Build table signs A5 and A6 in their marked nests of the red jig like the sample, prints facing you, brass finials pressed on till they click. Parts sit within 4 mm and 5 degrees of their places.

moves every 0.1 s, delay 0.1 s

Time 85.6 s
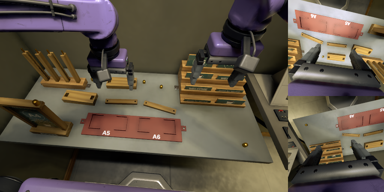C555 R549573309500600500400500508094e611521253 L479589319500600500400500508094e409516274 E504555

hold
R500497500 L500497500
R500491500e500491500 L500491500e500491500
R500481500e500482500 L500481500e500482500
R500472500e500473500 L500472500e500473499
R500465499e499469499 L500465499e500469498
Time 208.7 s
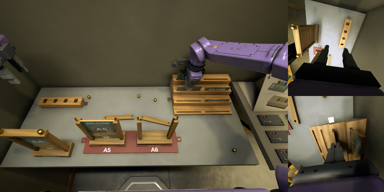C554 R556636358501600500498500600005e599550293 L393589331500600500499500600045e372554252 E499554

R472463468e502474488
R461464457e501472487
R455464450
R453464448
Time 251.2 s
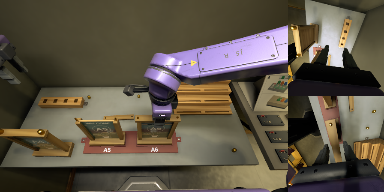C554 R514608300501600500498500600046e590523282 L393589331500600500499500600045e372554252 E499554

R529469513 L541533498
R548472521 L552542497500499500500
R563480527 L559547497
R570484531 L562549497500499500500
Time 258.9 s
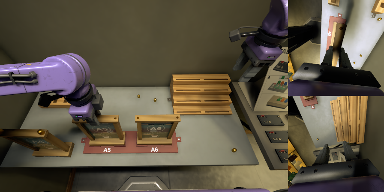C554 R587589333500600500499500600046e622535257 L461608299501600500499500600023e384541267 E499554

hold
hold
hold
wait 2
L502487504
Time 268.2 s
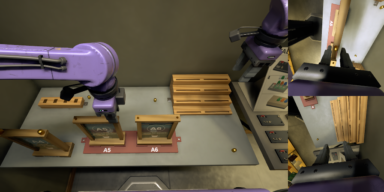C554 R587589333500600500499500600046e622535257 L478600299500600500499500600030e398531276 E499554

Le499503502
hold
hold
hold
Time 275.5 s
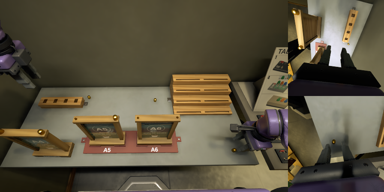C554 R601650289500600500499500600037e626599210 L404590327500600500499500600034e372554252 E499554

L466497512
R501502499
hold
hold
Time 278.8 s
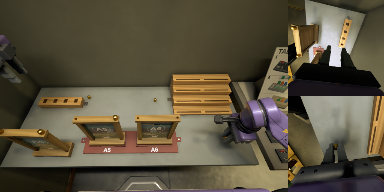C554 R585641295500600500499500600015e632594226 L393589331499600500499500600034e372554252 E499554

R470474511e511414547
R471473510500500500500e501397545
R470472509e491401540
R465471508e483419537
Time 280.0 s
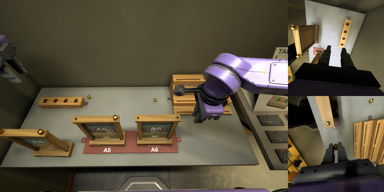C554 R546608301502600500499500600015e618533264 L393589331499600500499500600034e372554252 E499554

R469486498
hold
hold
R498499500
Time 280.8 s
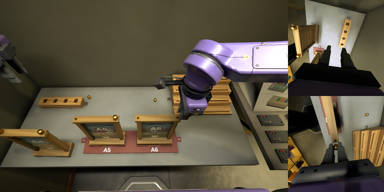C554 R533601300500600500499500600015e609527269 L393589331499600500499500600034e372554252 E499554

R489502500
R490502500
R494503500
R497504500
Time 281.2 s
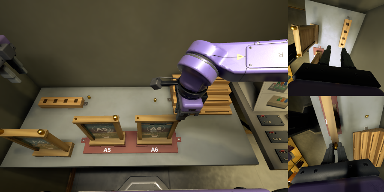C554 R531602300501600500499500600015e607526271 L393589331500600500499500600034e372554252 E499554

R500507500
R501510499
hold
R500505500
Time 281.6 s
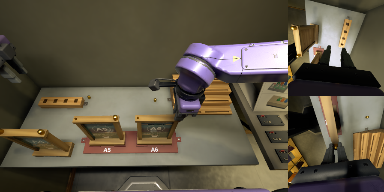C554 R530604300500600500499500600015e606527272 L393589331500600500499500600034e372554252 E499554

hold
hold
R500501500
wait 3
R500500500500500500511
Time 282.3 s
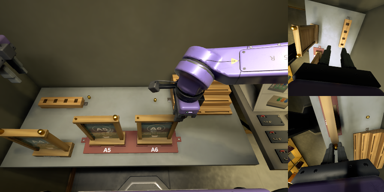C554 R530605300500600500499500600015e606527273 L393589331500600500499500600034e372554252 E499554

R500499500500500500515
R500492500
R500486500
R500484500
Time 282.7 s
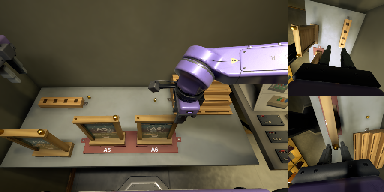C554 R530604300500600500499500600030e606527273 L393589331500600500499500600034e372554252 E499554

R500487500
R500492500
R500496500
hold
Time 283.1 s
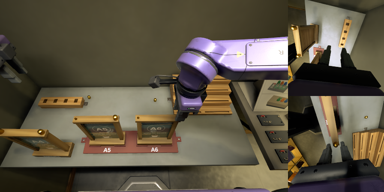C554 R530600300500600500499500600030e606526271 L393589331500600500499500600034e372554252 E499554

R500499500500500500470
hold
R500500500
hold
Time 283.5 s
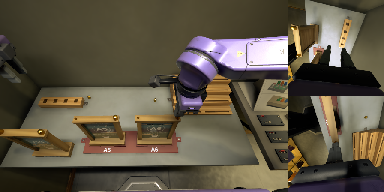C554 R530600300500600500499500600000e606526271 L393589331500600500499500600034e372554252 E499554

hold
R501504500
R501506499
R500506499
hold
R500502500
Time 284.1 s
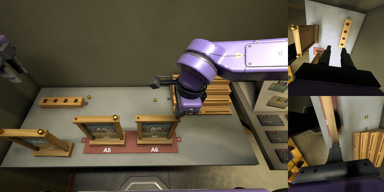C554 R530601300500600500499500600000e606526271 L393589331500600500499500600034e372554252 E499554

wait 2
R500504500
R500506500
R500508500
R500510500
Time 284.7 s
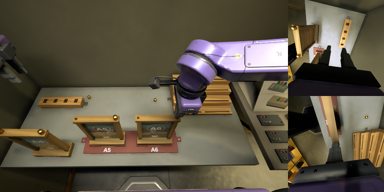C554 R530601300500600500499500600000e606526272 L393589331500600500499500600034e372554252 E499554

hold
hold
hold
R502504501
R502499500499500500528
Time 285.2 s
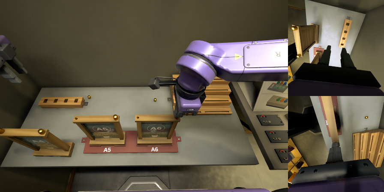C554 R530602300500600500499500600000e606526272 L393589331500600501499499600034e372554253 E499554

R501498500
R500498501
hold
R500499499
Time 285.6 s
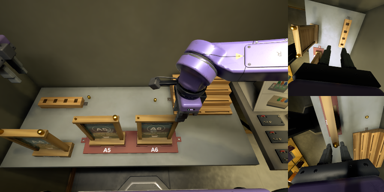C554 R530601300500600499499501600028e606526271 L393589331500600500499500600034e372554252 E499554

R500506500
R500512500
R500513501
R500509500
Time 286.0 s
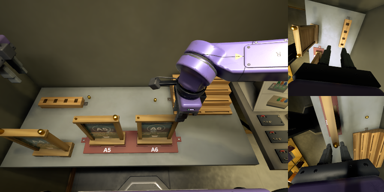C554 R530602300500600500499500600028e606527272 L393589331500600500499500600034e372554252 E499554

hold
hold
hold
R500500500500500500472
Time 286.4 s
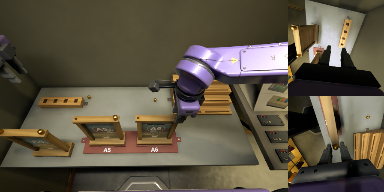C554 R530605300500600500499500600028e606527273 L393589331500600500499500600034e372554252 E499554

hold
hold
hold
hold
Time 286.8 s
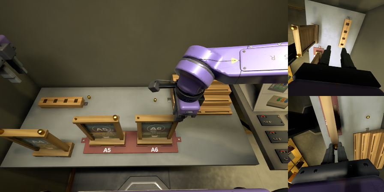C554 R530605300500600500499500600015e606527273 L393589331500600500499500600034e372554252 E499554

hold
R501498500
R501496500
R500495500
hold
R500498500
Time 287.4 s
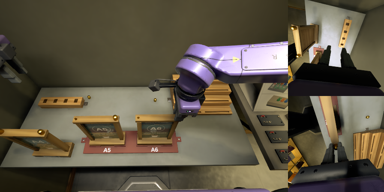C554 R530604300500600500499500600015e606527272 L393589331500600500499500600034e372554252 E499554

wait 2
R500502500
R500504500
R500505500
R500504500501500500519
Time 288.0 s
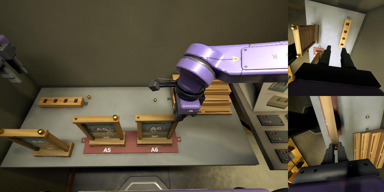C554 R530604300500600499499501600015e606527273 L393589331500600500499500600034e372554252 E499554

hold
hold
hold
hold
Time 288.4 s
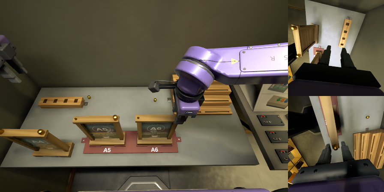C554 R530605300500600500499500600034e606527273 L393589331500600500499500600034e372554252 E499554

hold
R499487505
R497476512500500500504
R493475532
R489488549
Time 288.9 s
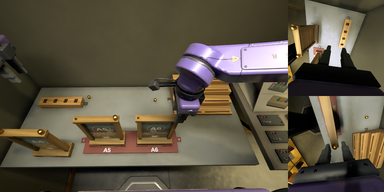C554 R530602301500600500499500600038e606526272 L393589331500600500499500600034e372554252 E499554

R486512559
R486535559
R487552555
R489561550
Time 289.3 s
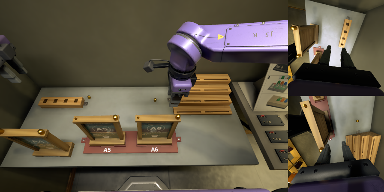C554 R526602316500600500499500600038e599527279 L393589331499600500499500600034e372554252 E499554

R490564548
R490565547e469533535
R490566547e468536533
R489566547
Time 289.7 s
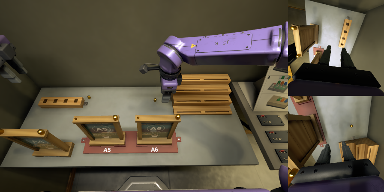C554 R523620332500600499499501600038e589535291 L393589331499600501499499600034e372554252 E499554

R489565547
R490563545
R491555540
R493545532
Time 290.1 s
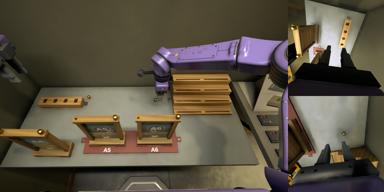C554 R519640346500600499499501600038e579548300 L393589331499600500499500600034e372554252 E499554

R495530521
hold
hold
hold
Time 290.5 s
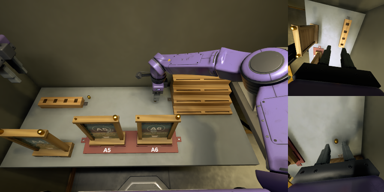C554 R518651354500600500499500600038e573557304 L393589331500600500499500600034e372554252 E499554

hold
R500500500500500500500
hold
hold
R500510500
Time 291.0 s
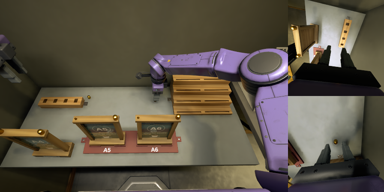C554 R518652354500600500499500600038e573558304 L393589331500600500499500600034e372554252 E499554

R499519500
R499526500
R499525500
R500519500
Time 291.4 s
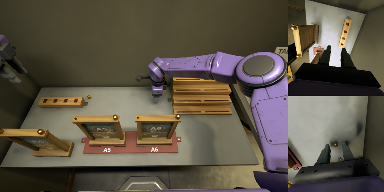C554 R517657354500600500499500600038e572560305 L393589331500600500499500600034e372554252 E499554

hold
hold
hold
hold
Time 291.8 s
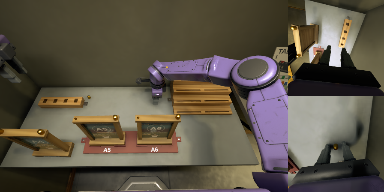C554 R517660354500600500499500600038e571563305 L393589331500600500499500600034e372554252 E499554

R500501500500500500462
hold
hold
hold
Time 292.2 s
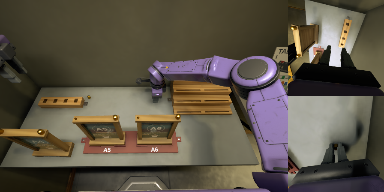C554 R517661354500600500499500600015e571563305 L393589331500600500499500600034e372554252 E499554

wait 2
R500487497
R499473493
R495458483
R491450472
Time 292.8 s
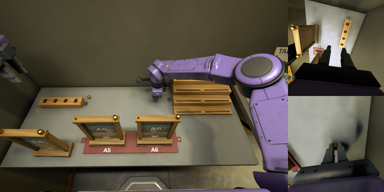C554 R517657353500600500499500600015e572562305 L393589331500600500499500600034e372554252 E499554

R487446462
R487445457
R486444455e511457484
R486444455e509458482
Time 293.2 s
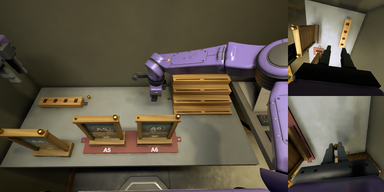C554 R514641343500600501499499600015e576550302 L393589331500600500499500600034e372554252 E499554

R486444455
R486444454
R486444454
R486444454
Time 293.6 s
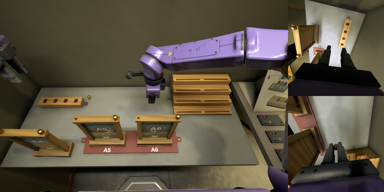C554 R509624329500600501499499600015e579538296 L393589331500600500499500600034e372554252 E499554

R487444455
R486446454
R485453451
R484464448
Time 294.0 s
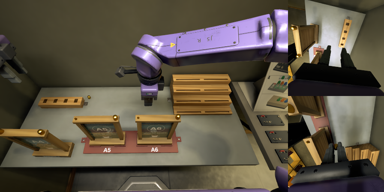C554 R505607316500600501499499600015e581528290 L393589331500600500499500600034e372554252 E499554

R485481453
R488496462
R493503476
R496504488
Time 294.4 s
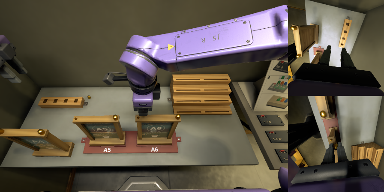C554 R501601302500600501499499600015e580523286 L393589331500600500499500600034e372554252 E499554

R499502495
hold
hold
hold
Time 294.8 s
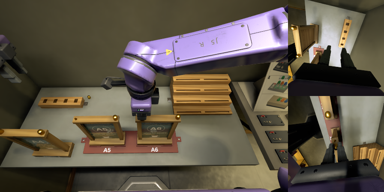C554 R500602300500600500499500600015e579523286 L393589331500600500499500600034e372554252 E499554

R495500500
R491501500
R489501500
R490502500
R494503500
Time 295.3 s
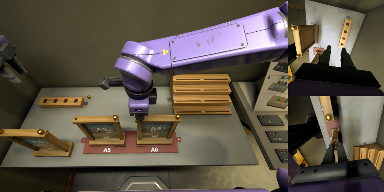C554 R498602300500600500499500600015e577523287 L393589331499600500499500600034e372554252 E499554

R497504500e497499500
R500507500500500501500e498500501
R500510500
hold
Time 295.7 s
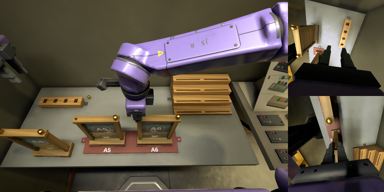C554 R497603300500600500499500600015e576523287 L393589331500600500499500600034e372554252 E499554

hold
R500502500
hold
hold
R501501500500500500511
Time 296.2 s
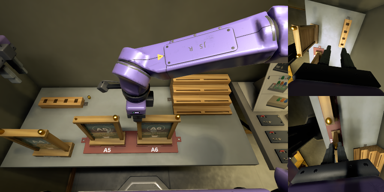C554 R497605300500600500499500600015e576524288 L393589331500600500499500600034e372554252 E499554

R500499500500500500515
R500492500
R500485500
R500483500
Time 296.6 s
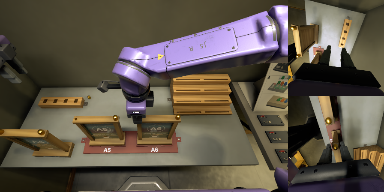C554 R497604300500600500499500600030e576524287 L393589331500600500499500600034e372554252 E499554

R500486499
R500492500
hold
hold
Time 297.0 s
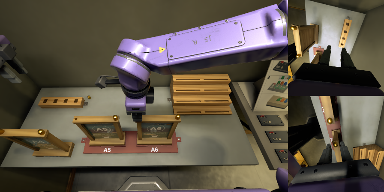C554 R497600300500600500499500600030e577523286 L393589331500600500499500600034e372554252 E499554

R501499500500500500470
hold
hold
R500500500
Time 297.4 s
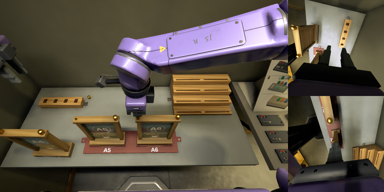C554 R497600300500600500499500600000e577522286 L393589331500600500499500600034e372554252 E499554

R500501500
R500503500
R500506500
R500506500
hold
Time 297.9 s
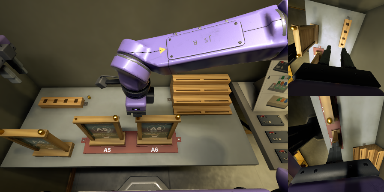C554 R497601300500600500499500600000e577523286 L393589331500600500499500600034e372554252 E499554

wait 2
R500503500
R500506500
R500508500
R501510500
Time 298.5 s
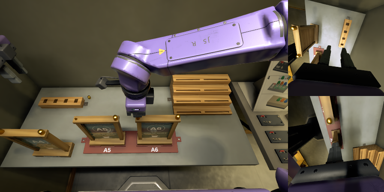C554 R497602300499600500499500600000e576523287 L393589331500600500499500600034e372554252 E499554

R501510500
hold
R501509500499500499500
hold
hold
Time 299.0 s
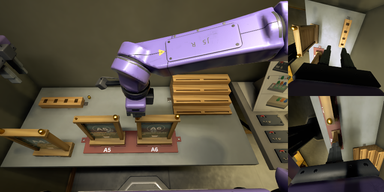C554 R496602300499600500499500600000e576523287 L393589331500600501499499600034e372554252 E499554

hold
R502504501
R502499501500500500528
R502498501
R501498500500500500500
